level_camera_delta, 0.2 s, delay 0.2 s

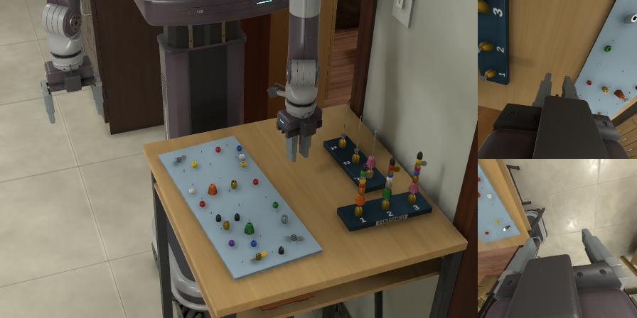R -355 912 1382, 0 100 0, -94 0 -34, 94. L 147 1054 1423, 1 100 1, -87 1 -49, 25. Camera 1937, 0 60 80, 100 -1 0

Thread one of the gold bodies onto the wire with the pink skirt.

R500500500500500500500 L437510488500534501500
